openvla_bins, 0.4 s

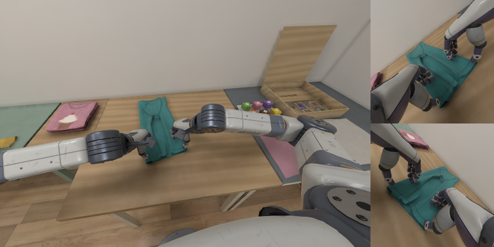R -24 74 557, -13 73 67, -63 -58 51, 45, tips 15 17 124, 21 77 125, 4 77 125, -13 77 122, -28 79 109. L -147 105 528, 15 66 74, -1 74 -67, 45, tips 15 -17 124, 21 -77 125, 4 -77 125, -13 -77 122, -27 -79 110. Base. Head -18 46. Camera 494, 0 -69 -72

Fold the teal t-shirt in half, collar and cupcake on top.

126 134 138 128 128 128 120 128 128 128 128 128 128 128 128 128 128 128 128 128 128 128 129 134 137 128 128 128 121 128 128 128 128 128 128 128 128 128 128 128 128 128 128 128 128 128 128 128 128
